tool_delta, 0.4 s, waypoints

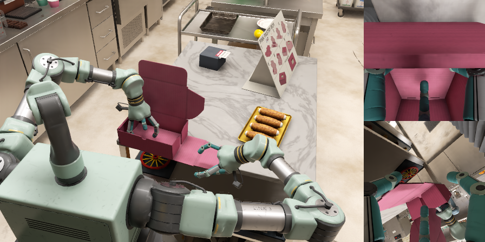R 82 838 795, -71 64 30, -69 -72 -9, 90, tips 0 -53 147, 46 26 146, -46 26 147. L -148 846 982, 16 99 -6, -13 8 99, 63, tips 0 40 146, 33 -19 146, -35 -20 146. Base. Camera 867, 0 62 78, 100 0 0

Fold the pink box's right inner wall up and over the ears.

R482546470500502488501t500500500i500500500m500500500 L503499512501499500509t500498501i515495504m500500500 B500500500
